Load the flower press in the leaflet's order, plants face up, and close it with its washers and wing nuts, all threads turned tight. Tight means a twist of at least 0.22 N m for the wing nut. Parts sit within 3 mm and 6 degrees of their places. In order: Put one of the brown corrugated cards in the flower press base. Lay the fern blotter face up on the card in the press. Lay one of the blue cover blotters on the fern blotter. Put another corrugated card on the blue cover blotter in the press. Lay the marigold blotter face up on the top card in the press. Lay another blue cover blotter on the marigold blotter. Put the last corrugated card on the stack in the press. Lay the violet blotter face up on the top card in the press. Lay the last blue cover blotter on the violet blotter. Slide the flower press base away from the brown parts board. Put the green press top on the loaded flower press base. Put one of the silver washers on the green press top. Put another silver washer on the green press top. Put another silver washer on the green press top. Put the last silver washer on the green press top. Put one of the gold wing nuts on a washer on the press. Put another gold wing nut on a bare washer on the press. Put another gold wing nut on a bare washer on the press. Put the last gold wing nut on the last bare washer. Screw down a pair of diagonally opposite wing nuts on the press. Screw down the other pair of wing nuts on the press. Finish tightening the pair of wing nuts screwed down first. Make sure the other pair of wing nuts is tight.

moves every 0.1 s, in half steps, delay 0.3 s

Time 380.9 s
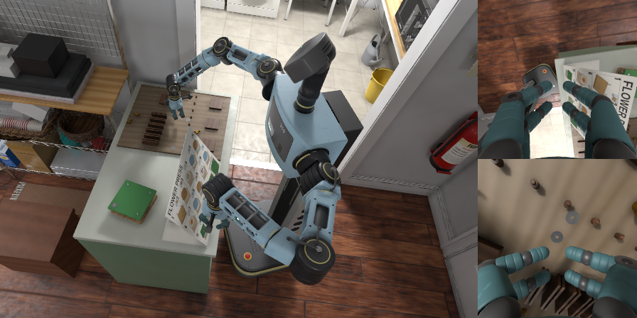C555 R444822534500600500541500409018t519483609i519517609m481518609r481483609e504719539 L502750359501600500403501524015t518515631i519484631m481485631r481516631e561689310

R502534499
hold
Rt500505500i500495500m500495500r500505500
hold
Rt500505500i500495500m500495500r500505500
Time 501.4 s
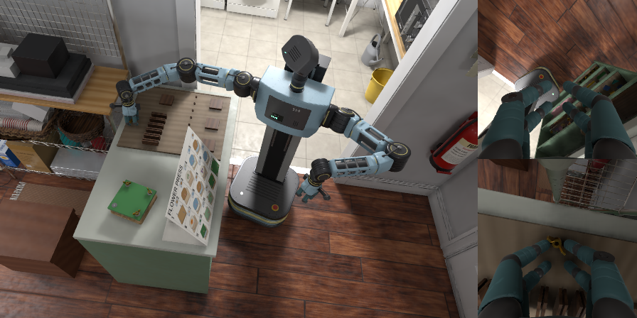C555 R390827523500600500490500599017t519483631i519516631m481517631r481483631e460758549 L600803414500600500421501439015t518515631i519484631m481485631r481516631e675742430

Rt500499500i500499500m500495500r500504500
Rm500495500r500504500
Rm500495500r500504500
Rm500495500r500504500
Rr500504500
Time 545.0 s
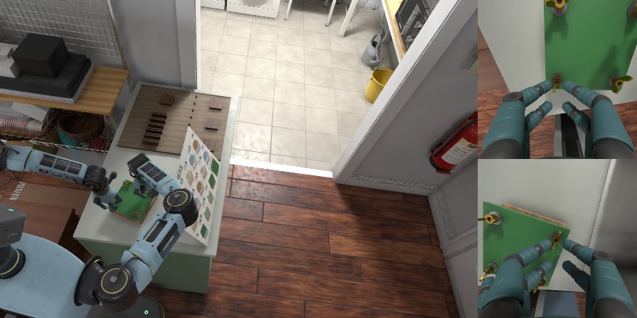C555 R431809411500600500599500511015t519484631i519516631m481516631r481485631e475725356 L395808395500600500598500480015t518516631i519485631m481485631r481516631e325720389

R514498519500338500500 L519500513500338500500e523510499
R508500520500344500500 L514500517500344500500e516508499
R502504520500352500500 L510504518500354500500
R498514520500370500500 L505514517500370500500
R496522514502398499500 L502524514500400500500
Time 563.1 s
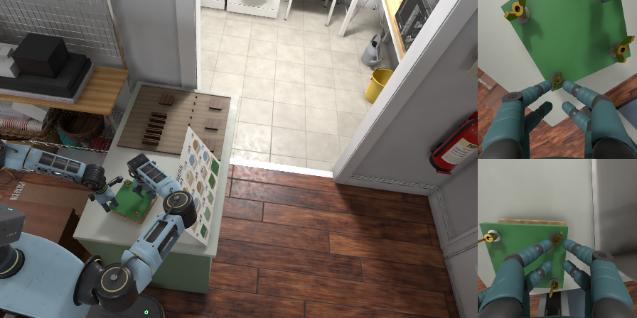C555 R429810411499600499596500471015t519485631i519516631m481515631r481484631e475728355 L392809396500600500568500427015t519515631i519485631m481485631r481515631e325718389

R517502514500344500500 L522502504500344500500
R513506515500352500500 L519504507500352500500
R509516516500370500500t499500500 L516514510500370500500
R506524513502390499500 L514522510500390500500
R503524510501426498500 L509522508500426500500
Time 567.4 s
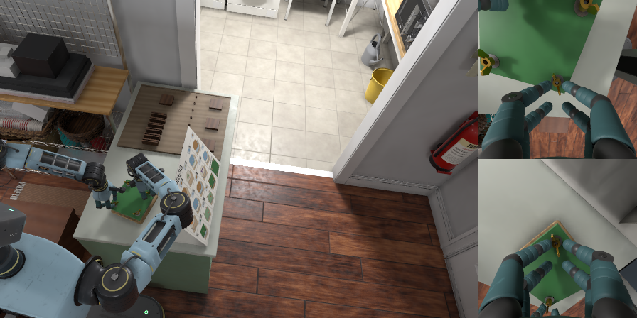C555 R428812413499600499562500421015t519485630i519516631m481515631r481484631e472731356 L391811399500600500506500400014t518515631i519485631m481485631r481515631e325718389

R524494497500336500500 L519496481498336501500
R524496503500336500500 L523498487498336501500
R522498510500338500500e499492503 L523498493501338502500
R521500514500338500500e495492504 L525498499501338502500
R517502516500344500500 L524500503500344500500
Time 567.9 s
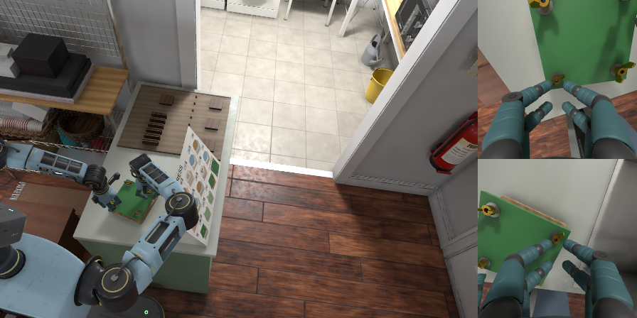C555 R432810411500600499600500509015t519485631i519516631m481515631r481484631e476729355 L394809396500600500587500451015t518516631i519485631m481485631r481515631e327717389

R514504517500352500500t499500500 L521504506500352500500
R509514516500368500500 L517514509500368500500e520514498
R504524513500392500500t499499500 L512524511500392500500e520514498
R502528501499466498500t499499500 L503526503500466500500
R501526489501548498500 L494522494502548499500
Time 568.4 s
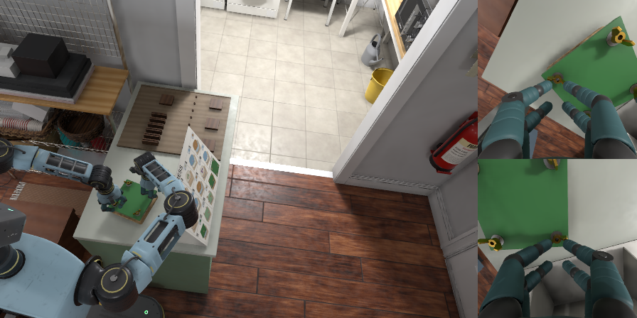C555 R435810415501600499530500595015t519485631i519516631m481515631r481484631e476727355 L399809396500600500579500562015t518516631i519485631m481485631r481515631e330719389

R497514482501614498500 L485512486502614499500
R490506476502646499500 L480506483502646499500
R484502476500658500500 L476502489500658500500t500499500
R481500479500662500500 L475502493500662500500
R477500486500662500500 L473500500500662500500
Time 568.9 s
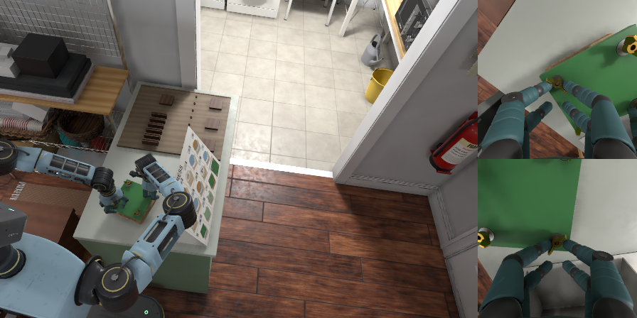C555 R436814414501600499535500594016t518484631i519516631m481515631r481484631e474730356 L399813396500600500582500557016t518516631i519485631m481485631r481515631e332721389

R474498491500662500500 L474500504500664500500e484492501
R474498496500664500500 L476500511500664500500e485490500
R475498499500664500500t501501500 L479500515500664500500e492492500
R476500505500664500500 L485500519500664500500t500499499
R478500511500664500500 L490500522500664500500
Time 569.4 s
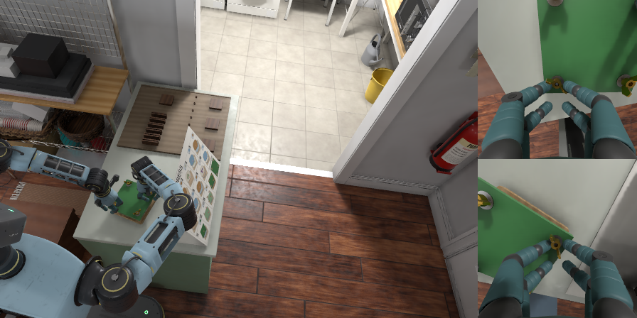C555 R432815411500600499599500511016t518484631i519516631m481515631r481484631e475731355 L394813396500600500588500453016t518516631i519484631m481485631r481515631e328720389

R483500518500664500500 L497500524500664500500
R488500521500664500500e476504510 L501500525500664500500
R494500523500664500500 L507500523500664500500
R498498521500654500500 L512500519500654500500
R502498512500592500500 L509498510500592500500
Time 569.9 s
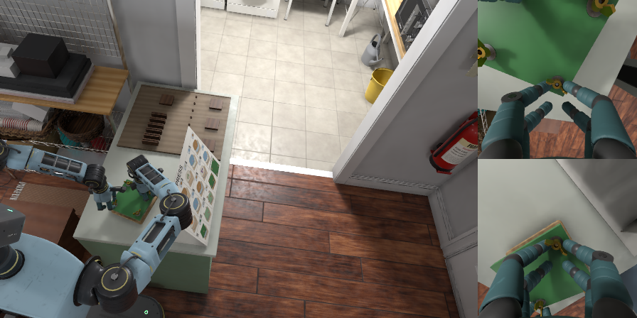C555 R427815413499600499554500416016t519484631i519516631m481515631r481484631e471732356 L391814400500600500497500400015t518516631i519484631m481485631r481515631e327719389

R502496499500514500500 L502496499500514500500
R502492487502436499500 L495492489500436500500t501498500e498488501
R504486478502384499500t500501499 L492486480500384500500e492484500
R507482475500356500500 L492482475501356502500t500500501
R511480474500344500500 L496480472501344502500
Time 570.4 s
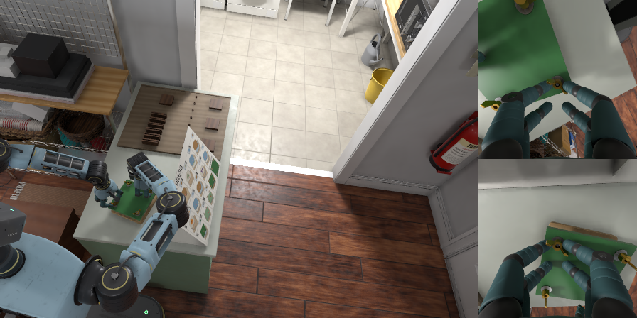C555 R426815416498600500491500400016t519484631i519516631m481515631r481484631e468733357 L392814403500600500436500423015t519516631i519484631m481485631r481515631e328720389

R516480476500340500500 L501480475500340500500t499501500
R519482481500338500500t500499501 L507482475500338500500
R523486487500338500500 L511486476500336500500
R523490493500338500500 L516492478500336500500e513500500
R524494497500338500500 L520496483500338500500e519498500
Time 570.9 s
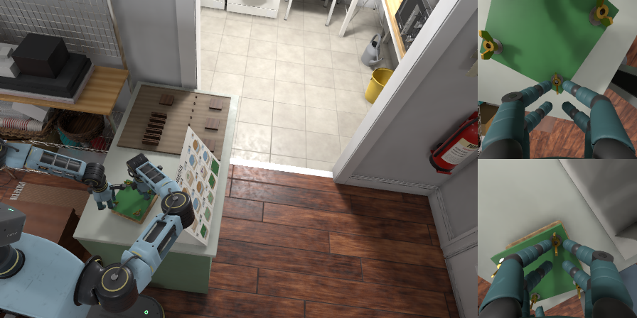C555 R428811412499600499577500437015t519485630i519516631m481515631r481484631e473730356 L392810398500600500528500404014t519515631i519485631m481485631r481515631e326717389

R524498503500336500500 L524498489500338500500
R521498508500336500500 L525498492500338500500
R521498512500338500500 L525498499500338500500
R517502516500344500500 L522500504500342500500
R514504517500352500500 L521504506500350500500
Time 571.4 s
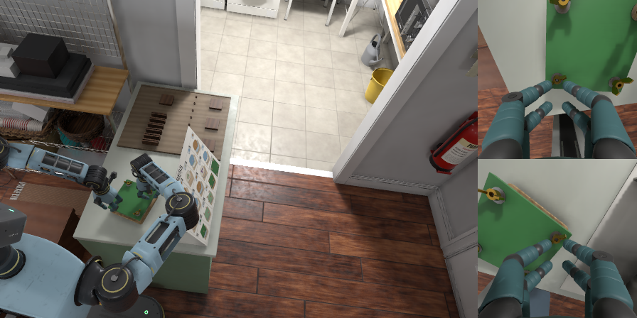C555 R432810411500600499595500531016t519484631i519516631m481515631r481484631e476728355 L395809395500600500596500472014t518515631i519485631m481485631r481515631e328716389

R509514516500368500500 L517514509500368500500
R505524515502386499500 L514522510500388500500e520516498
R503524510502422499500t499500500 L509520508500424500500
R502518506502456499500 L504514505500456500500
Rt499501499
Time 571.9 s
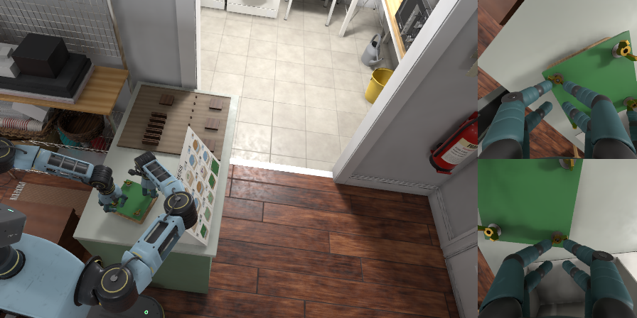C555 R435811415501600499514501599015t519485631i519516631m481515631r481484631e475729355 L399810397500600500567500574014t518515631i519485631m481485631r481515631e332718389

hold
hold
R499498498
hold
Rt500501500
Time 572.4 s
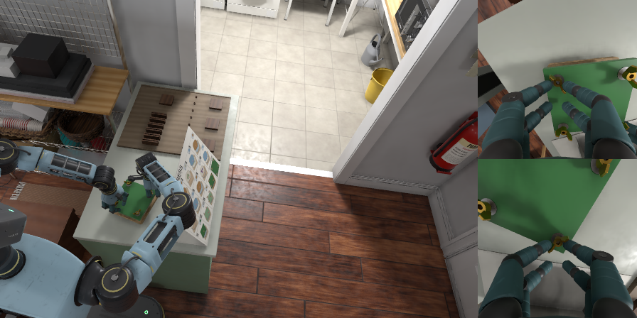C555 R436814416501600500487500599016t518484631i519516631m481515631r481484631e474730356 L400812397500600500545500589014t518515631i519485631m481485631r481515631e334720389

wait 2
Rt500502500
R499500498500502500500 L499498498500504500500
R500504492500540500500e498496501 L496502493500540500500
R501508483500588500500 L492506488500588500500
R497508478500628500500 L485508486500628500500
R492504475500650500500 L481506485500650500500
R487500477498658501500t500499500 L476502489500660500500
R483500480498662501500 L473500494500662500500
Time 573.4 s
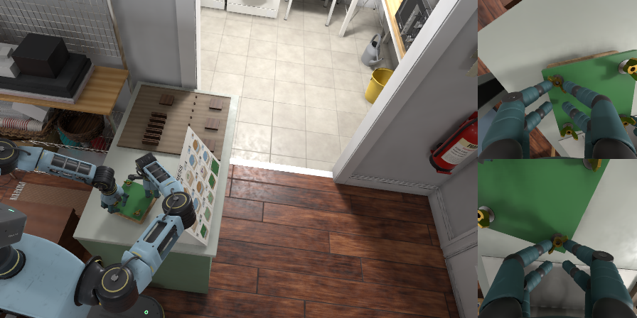C555 R436814416501600500505500600015t518485631i519516631m481515631r481484631e474730356 L400813397500600500560500580015t518515631i519485631m481485631r481515631e334720389

R478500484498664501500 L473500500500664500500e484490501
R476500489500664500500 L475500506500664500500
R474498496499664498500 L476500511500664500500t501500500
R473500502500664500500 L479500515499664498500
R477500507500664500500 L485500519499662498500
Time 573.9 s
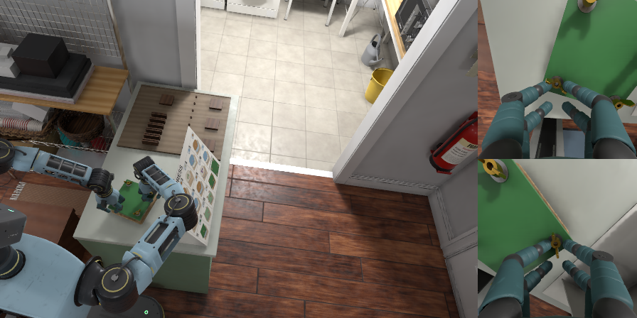C555 R434815412500600499584501555016t518484631i519516631m481515631r481484631e475731355 L396813395500600500600500498015t518516631i519484631m481485631r481515631e330719389

R478500511500664500500 L490500522500662500500
R484498515500664500500t501502500 L497500524500664500500t499500500
R488498521500664500500 L501500525500664500500
R494500523500664500500 L507500523500664500500t499499500e513502500
R498500521500658500500 L512500519500658500500
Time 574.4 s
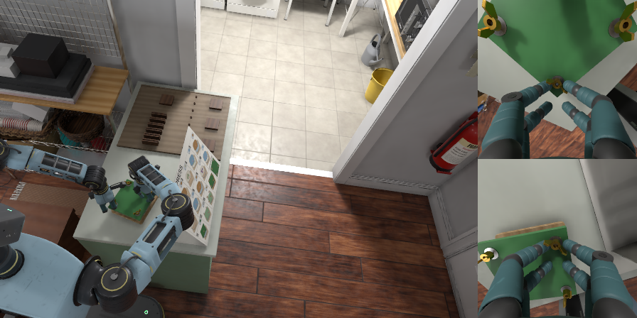C555 R428815412499600499580500440016t518483631i519516631m481515631r481484631e472732356 L391814398500600500532500405015t519516631i519484631m481485631r481515631e327718389

R502498512500600500500t501501499 L510498512502600499500
R502498499500522500500e495494504 L502496501500522500500
R502492487500442500500 L495492491500442500500
R504488478500388500500 L492488481500388500500
R507482475500358500500 L492484475500358500500
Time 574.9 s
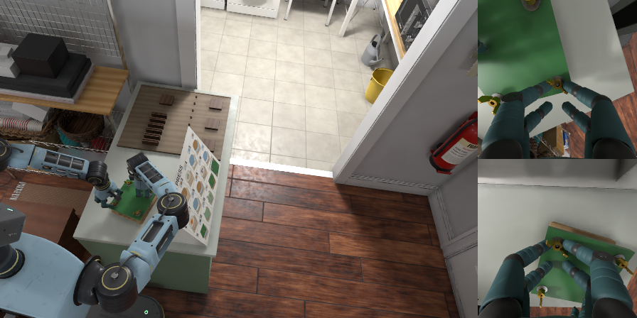C555 R426815416499600500489500401015t519485631i519516631m481515631r481484631e469734357 L392814403500600500435500424015t518516631i519484631m481485631r481515631e329719389

R511480476500344500500 L496480472500344500500
R516480476500340500500t499500500 L500480473500340500500e501484502
R519482480500338500500 L504482474500338500500
R523486487500338500500 L511486476500338500500
R523490493500338500500 L516490478498338501500
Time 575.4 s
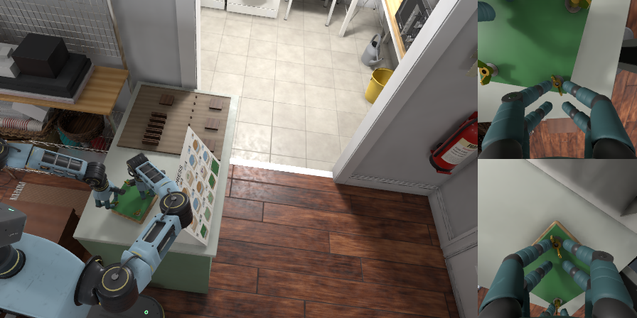C555 R428813413499600499551500414015t519485631i519516631m481515631r481484631e472731356 L392812400500600500494500400014t518515631i519485631m481485631r481515631e327717389

R524494497500338500500 L520494483498338501500
R523496501500336500500 L523498487498338501500
R521498508500336500500 L523498493501336502500e528502502
R521498512500338500500t500499501 L525498499501336502500
R517500516500342500500 L524500503500342500500
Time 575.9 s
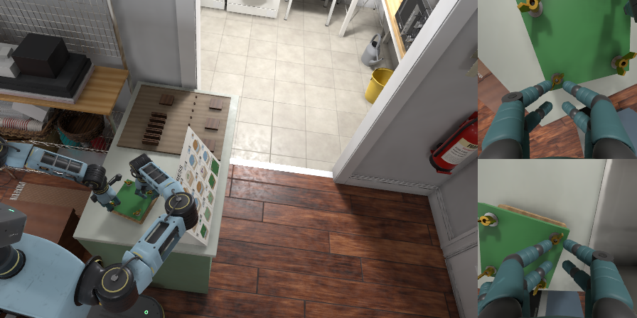C555 R432810411500600499600500507015t518485631i519516631m481515631r481484631e476729355 L394809396500600500586500449014t518515631i519485631m481485631r481515631e328715389

R514504517500350500500 L521502506500350500500
R509514516500366500500 L517512509500366500500
R506524513500388500500 L514522510500388500500
R503528503500458500500 L505526503500460500500
R501526491500542500500 L496522495502542499500
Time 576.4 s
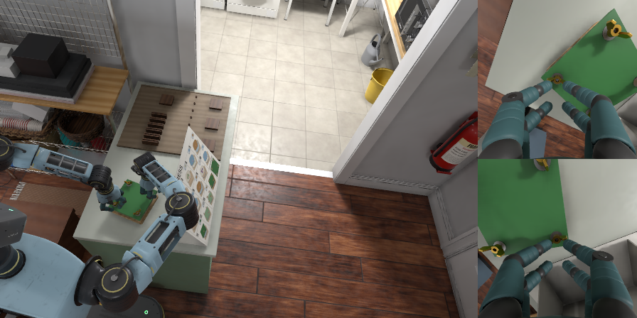C555 R435810414501600499540500591015t519485631i519516631m481515631r481484631e476728355 L398809396500600500585500553014t518515631i519485631m481485631r481515631e332716389

R497516482501608498500e499504498 L485516486502610499500e494502502
R490508476501644497500e503500497 L480508483500644500500e490496501
R485500478501656497500e502498499 L475502487500656500500t501500500e487494498
R481500479500662500500 L472500492500660500500e482494501
R477500486500662500500 L473500500500662500500e477496501
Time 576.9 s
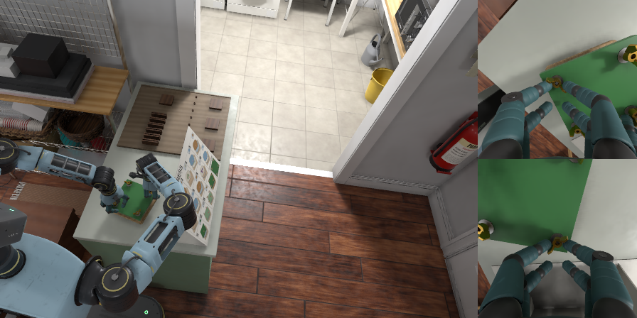C555 R436815415501600499524501597016t519484632i519516631m481515631r481484631e474731355 L399813397500600500575500567015t518515631i519484631m481485631r481515631e334719389

R476500489500664500500t500501500 L475500506500664500500e484496501
R474500496500664500500t500501499 L476500511500664500500t499500500
R475500499500662500500 L479500515500662500500
R478500505500648500500 L484500517500648500500
R481500506500630500500 L490500516500630500500
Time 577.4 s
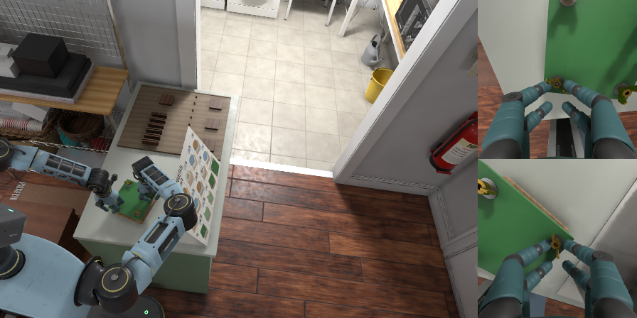C555 R432815411500600499597500524016t518484632i519516631m481515631r481484631e475731355 L395814395500600500594500465015t519516631i519484631m481485631r481515631e330718389

R487500506500604500500 L494500514500604500500
R492500507500580500500 L497500511500580500500
R495500506500564500500 L499500509500564500500t500499499
R495500506500556500500 L500500506500556500500
R495500506500552500500 L500500506500552500500
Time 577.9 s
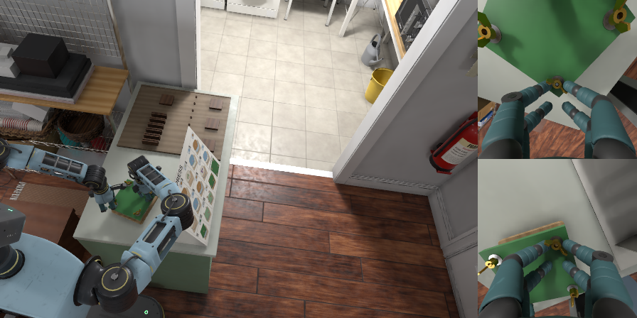C555 R428815412499600499575500434016t518484631i519516631m481515631r481484631e472732356 L391814399500600500525500403016t519516631i519484631m481485631r481515631e328717389

R497500505500552500500 L502500506500552500500
R497500505500552500500t501501500 L502500506500552500500
R500500506500552500500 L504500505500552500500
R500500506502550499500 L504500505500550500500t500498500
R500500506502550499500t501501500 L504498505500550500500
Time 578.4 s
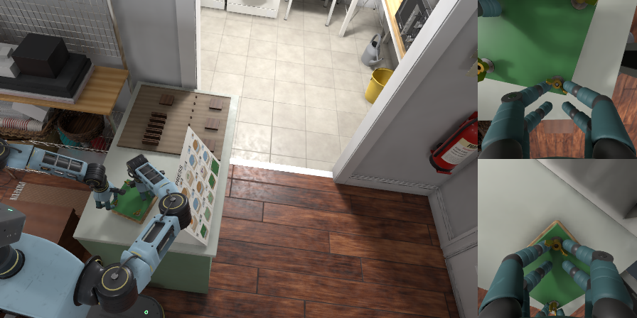C555 R427815414499600499543500410015t518484631i519515631m481515631r481484631e470733356 L391814401500600500485500401016t519516631i519484631m481485631r481515631e327718389

R500500506500550500500 L504498505500550500500e506500500
R502500506500550500500 L506498505500552500500
R502500506500552500500 L506500505500552500500t499499500i500501499
R502500506500550500500 L506500505500550500500
R503500503500546500500 L506500505500544500500
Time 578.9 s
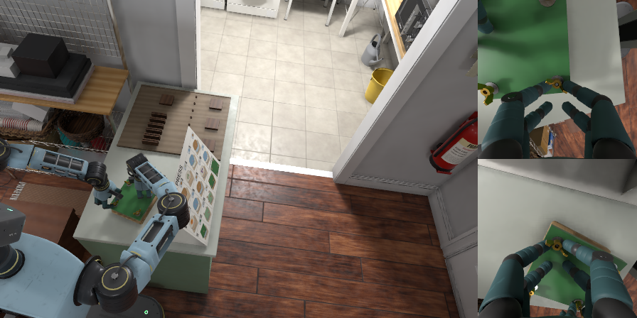C555 R426815415499600500510500400015t519485631i519515631m481515631r481484631e469734357 L392814402500600500452500412015t519516631i519484631m481485631r481515631e328718389

R502500501501536502500 L505500503502536499500
R501498498501502502500 L501498498502502499500i500502500
R501498491500462500500 L498496492502462499500t500499500
R501494483500414500500 L494492487500414500500e498488501
R504488478502378499500 L492488480500378500500e492486500
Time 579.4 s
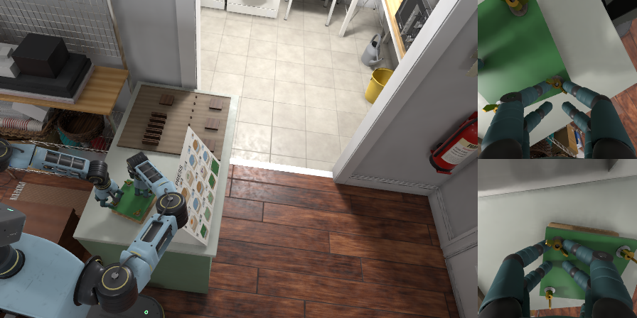C555 R426815417499600500477500403014t519485631i519515631m481515631r481484631e468734357 L393814403500600500426500432015t518516631i519484631m481485631r481515631e329719389

R507482475501354502500t499500500 L492482475500354500500e492484500
R509480474500342500500 L494480473500344500500t500501500i500499500e494486502
R514480477500340500500 L500480473498338501500e498488501
R517480482500338500500 L504482474498338501500e506488500
R523486487500338500500 L511486476498338501500
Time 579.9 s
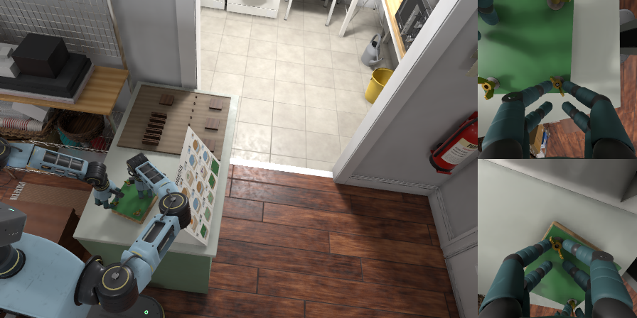C555 R427814415499600500521500402014t519485631i519516631m481515631r481484631e471733356 L392813402500600500462500407013t518515631i519485631m481485631r481515631e328717389

R524490490500338500500t500499500 L516492478500338500500
R526494496500338500500 L520494483500336500500
R523496501500336500500 L523496487500336500500
R523498507500336500500 L523498493500336500500
R521500512500338500500 L525500499500338500500
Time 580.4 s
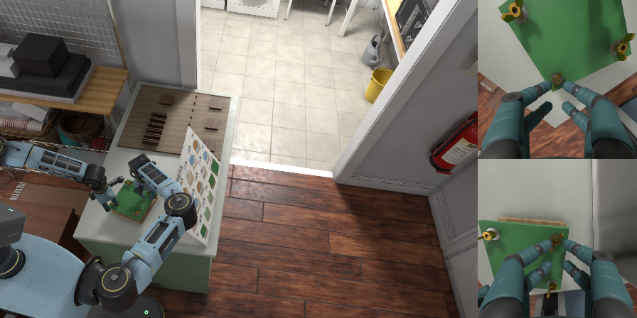C555 R430811411500600499597500474015t518485631i519516631m481515631r481484631e476730355 L393809397500600500565500424015t518516631i519485631m481485631r481515631e328714389

R517502516500342500500t500501500 L524500503500342500500e527506500
R514504517500350500500 L521502508500350500500e527504500
R509512516499366498500 L517512509500366500500
R505524515499384498500 L514522510500386500500
R501524510499418498500 L509522508500420500500
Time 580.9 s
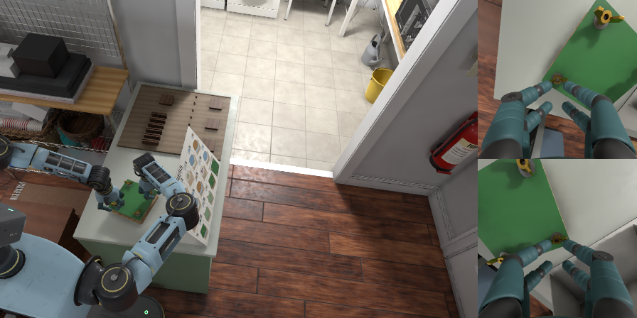C555 R435810413500600499558500581016t519484631i519516631m481515631r481484631e476729354 L398809396500600500594500535015t518516631i519484631m481485631r481515631e332715389

L502522506498454501500
R499508504502480499500 Lt501502501
L494518500498492501500t502504502
Lt502505503
Ri500499500 Lt502506504
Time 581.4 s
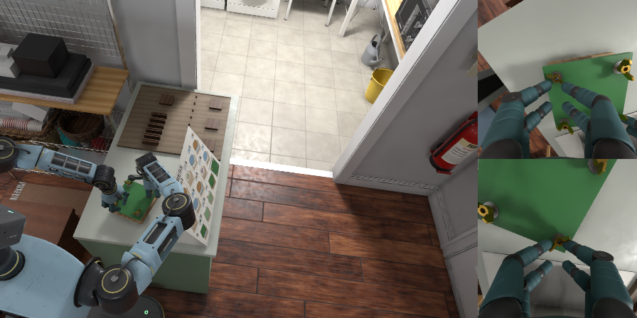C555 R436813416501600499490501600015t519485631i519516631m481515631r481484631e473730356 L401810398500600501548499587012t517513629i519484631m481485631r481515631e335716389

Lt502506504
Rt499500500i500498499 Lt502507504
Lt502507504
Lt501508504
Lt501508504
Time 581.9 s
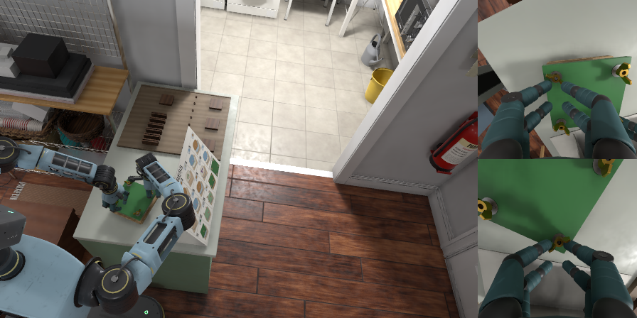C555 R436814416501600500487500599016t519484631i519517632m481515631r481484631e473731356 L401810398500600502545498589012t518513629i519484631m481485631r481515631e336716389

Rt500501500 Lt501509504
hold
Lt501509504
Ri500498500 L493520498t501510504
hold
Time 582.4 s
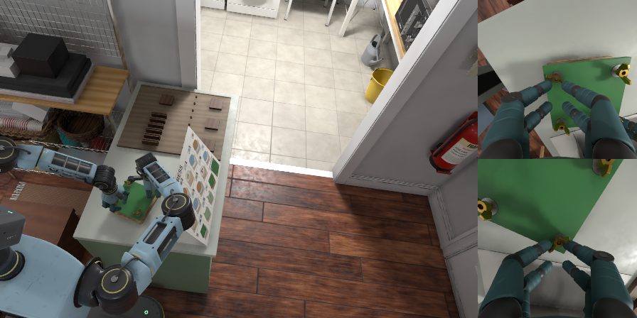C555 R436814416501600500488500599016t518484631i519516631m481515631r481484631e473731356 L401810398500600502545498589013t519513630i519484631m481485631r481515631e336716389

Lt501510504
Ri500497499
Rt500501500 Lt500511504
Lt500511505
Rt500499500i500500499m500502500r500498500 Lt500514504i500498500m500497500r500503500
R499500502500488500500t500498500i500501500m500503500r500497501 L495516497t501516504i500497500
R499500504500474500500t500497500i500501500 L496512499t501516504r500503500
R498498507500462500500i500501499r500498500 L496502499t501516503
R498492507500456500500 L498480499t500503500
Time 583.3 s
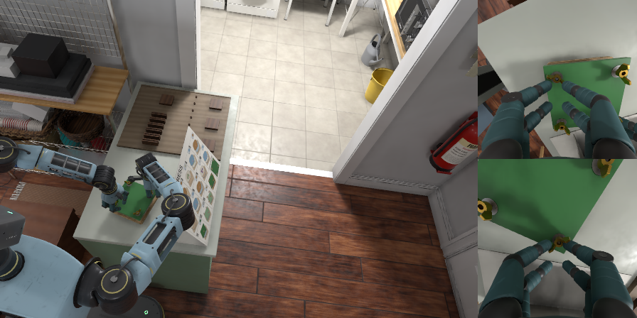C555 R436814416501600500488500599016t519484631i519516631m481515631r481484631e473731356 L401810398500600502545498589014t518514631i519484631m481485631r481515631e336716389

R497478503500464500500t500500499i500501500 L497470497t499492497
R498464499 L498474494t499490497
R499458498i500501501 Lt500492497
R499460498t500502499 Lt500496499
R499468498t500501500
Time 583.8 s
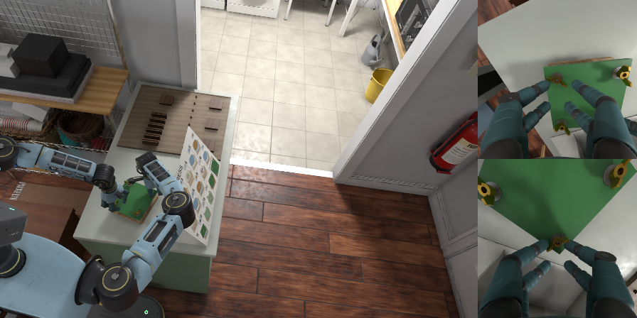C555 R436813417501600500466500594022t519480632i519517630m481518631r481481631e473730356 L400809398500600500545500589030t519527634i519481631m481482631r481519631e335715389

R499474498
hold
hold
R499496498
hold
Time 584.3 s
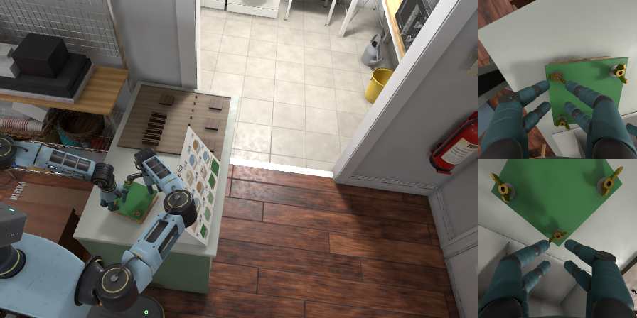C555 R436806418501600500462500593021t519481631i519519631m481518631r481481631e475727356 L400807398500600500545500589021t519519631i519481631m481482631r481519631e334714389

hold
hold
hold
hold
hold
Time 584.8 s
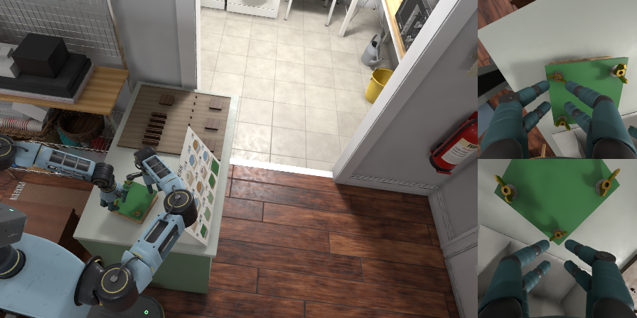C555 R436805417501600500462500593021t519481631i519519631m481518631r481481631e475726356 L400807398500600500545500589021t519519631i519481631m481482631r481519631e334714389

hold
hold
hold
hold
hold
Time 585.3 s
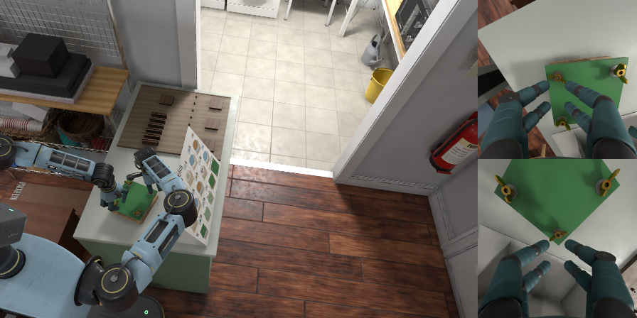C555 R436805417501600500462500593021t519481631i519519631m481518631r481481631e475726356 L400807398500600500545500589021t519519631i519481631m481482631r481519631e334714389

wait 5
R497508499t500501500i500499500m500499500r500501500 L497502499500502500500t500499500i500501500r500499500
R497516499499510503500t500507498i500488496m500488496r500511497 L498506501t500492497i500512496m500512496r500488496
R498520492499548502500t500503500i500497500m500497500r500503500e496506499 L499506502500486500500t500497500i500503500m500503500r500497500
R499516484499592502500t500509497i500485494m500485494r500514495 L501506504500468500500t500490496i500515494m500515494r500485494
R499510477500626500500t500498501i500502501m500502501r500498501 L502502506500452500500t500502501i500498501m500497501r500502501
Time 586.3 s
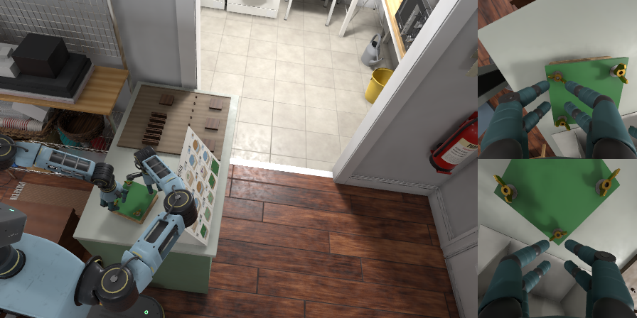C555 R436805418501600500462500593021t519481631i519518631m481518631r481481631e475726356 L400807398500600500546500589021t519518631i519481631m481482631r481519631e334714389

R496504474500642500500t500498501i500504501m500504501 L502500506500446500500i500496502m500496502r500504502
R492502475500648500500 L502498506500442500500
R487500477500650500500t500499501i500504502 L500498506500442500500t500502501m500496502
R483500480500650500500i500502501m500502501r500498501 L499500509500442500500
R480500483500644500500 L499500509500446500500
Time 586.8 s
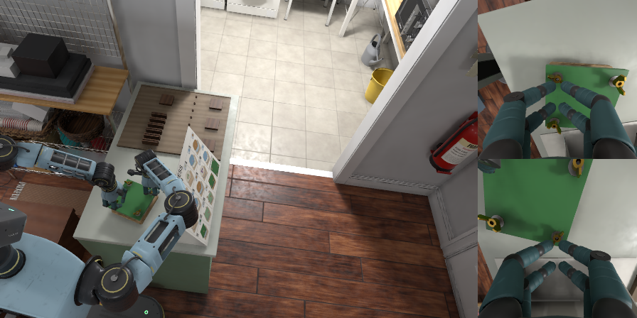C555 R436808415500600500519500598010t519486630i519511629m481511630r481488630e476727355 L401809399500600500527500596009t519514630i519489629m481488629r481511629e335715389

R484506488500606500500 L499506504500460500500
R491512492500562500500 L498512501
R497520497 L498520499
R497524497500516500500 L499526498500500500500
R491522497500546500500 L499522496500512500500
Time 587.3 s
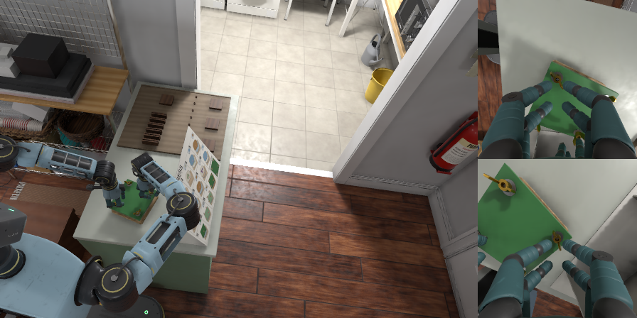C555 R433809412500600500592500540015t519485631i519515631m481515631r481485631e477728354 L401809401500600500490500599015t519516631i519485631m481485631r481515631e335716389

R484516496500588500500 L500516494500526500500
R479508498502620499500 L500508492500534500500
R478502503502636499500e480504510 L500504492500540500500
R479500506500642500500 L499502490502542499500
R480500510500646500500 L498500492502542499500e500498500
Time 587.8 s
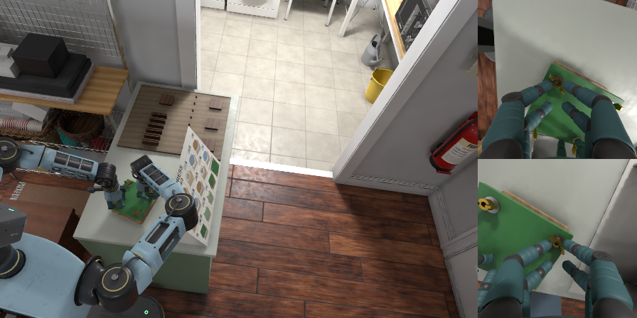C555 R431813411500600500599501511015t519485631i519515631m481515631r481484631e475730355 L401813401500600499491500600015t519516631i519485631m481485631r481515631e336718389

R483500514500646500500 L498500492500542500500e502494499
R486500517500646500500 L498498492500542500500
R491500517500646500500 L497498490500542500500
R494500521500646500500 L497498490500542500500
R498498521500646500500 L497498490500542500500
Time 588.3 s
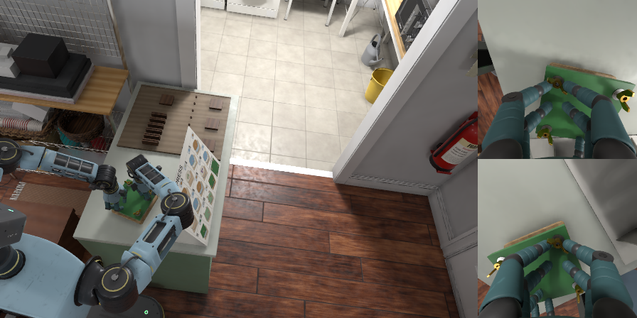C555 R427813413500600500566500425016t518484631i519516631m481515631r481484631e472731356 L401814399500600500518500598015t519516631i519485631m481485631r481515631e336718389

R502498520500646500500 L498500492500542500500
R508498519500646500500 L496500493500544500500
R509498516500634500500i500498500 L495500491500542500500t500499500
R504498507500572500500 L496498493500530500500
R497496499500498500500 Lt499499500i500501499
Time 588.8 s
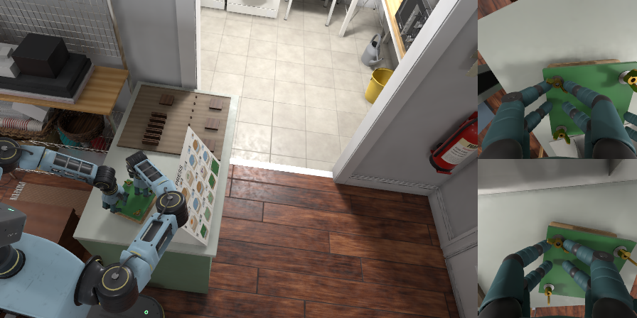C555 R427813417500600500473500404016t519484631i519517631m481515631r481484631e468733358 L400814398500600500546500589016t519516631i519484631m481485631r481515631e336718389

R492490488502426499500i500498499
R490484480502380499500
R492480475502354499500 Lt500498500i500501500
R496478472500342500500i500500499
R502476472500340500500i500501500 Lt500498499i500502500
